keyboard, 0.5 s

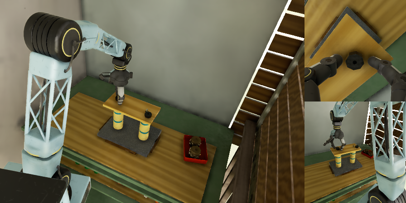R -87 798 982, -1 100 0, -26 0 97, 50, tips 0 -37 176, 30 125 157, 0 36 178, -30 125 157. Camera 1062, 8 64 77, 99 -12 0

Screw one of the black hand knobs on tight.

> q45
